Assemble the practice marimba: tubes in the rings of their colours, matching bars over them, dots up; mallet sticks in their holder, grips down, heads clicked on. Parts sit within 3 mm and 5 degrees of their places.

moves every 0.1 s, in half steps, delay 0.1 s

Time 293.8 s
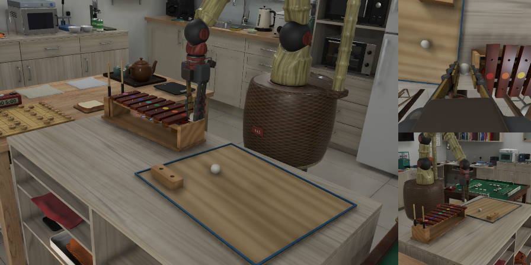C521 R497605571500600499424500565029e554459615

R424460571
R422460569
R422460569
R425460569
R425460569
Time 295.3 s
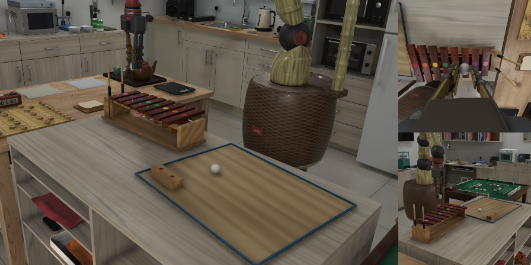C521 R435575625499600499424500564029e530462639

R426462567
R427466566
R429470567
R435478562500500503500
R445488552
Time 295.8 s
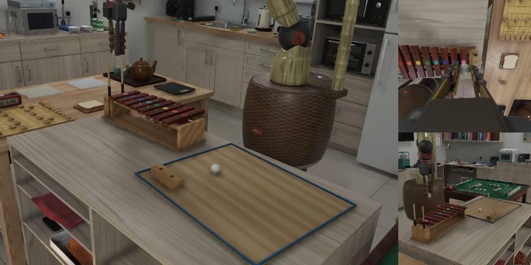C521 R414566643499600499423500564029e517471646

R464506536
R480518520
R493520510
R500512503
R506506499
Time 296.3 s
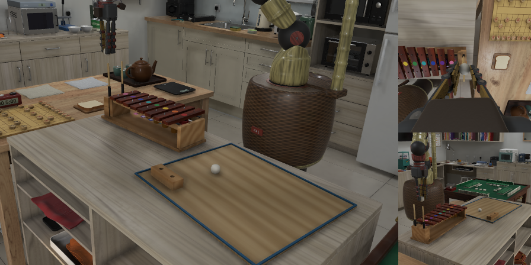C521 R404568652498600499423499564029e509480650

hold
R503496500
hold
hold
hold
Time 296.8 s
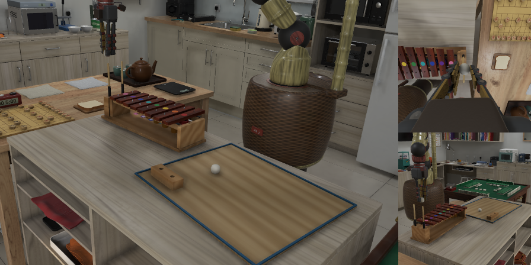C521 R404569652498600499424499564029e509480650

hold
hold
R506496499
R507496498
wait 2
R506494499
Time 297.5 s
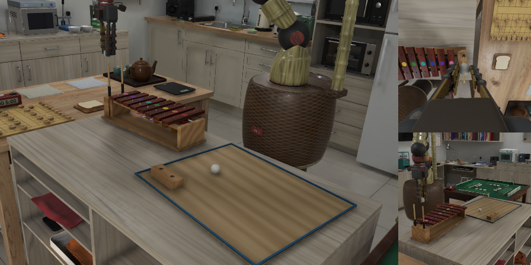C521 R405569652498600499424499564029e509480650

hold
hold
R503496500
hold
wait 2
R504506498
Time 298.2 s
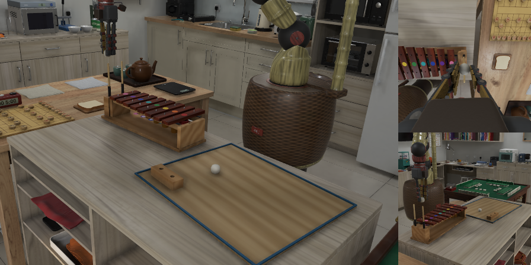C521 R405569652498600499424499564029e509480650

R505516496
R505522496501500498500
R504518498
R503516500
R503512500
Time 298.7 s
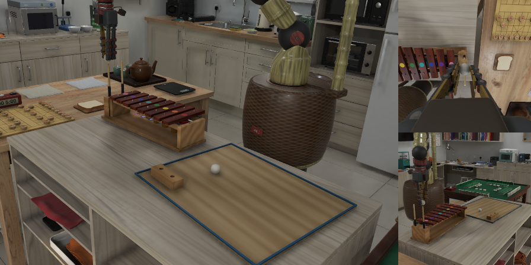C521 R405575651499600500423499564029e508481650

R503510500
R506510499
R506514499
R506516499
R507522500
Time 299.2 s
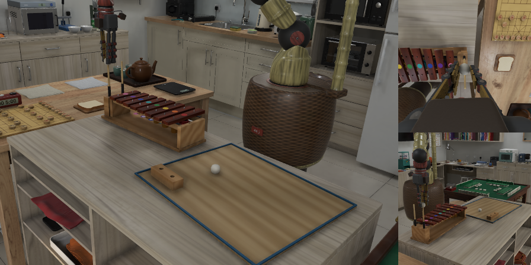C521 R405578651498600500424499564029e508482650

R510528500
R510534500
R510540500
R510542500
R508536499
